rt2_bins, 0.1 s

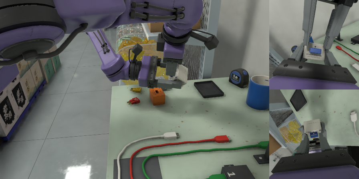R 600 112 179, 4 51 -86, -27 -83 -50, 36. L 628 127 139, 96 -26 -9, -27 -83 -50, 64. Camera 469 -475 439, 2 87 -49, 100 -6 -6

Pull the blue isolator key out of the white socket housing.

0 128 130 126 128 128 128 158 128 128 128 128 128 128 109
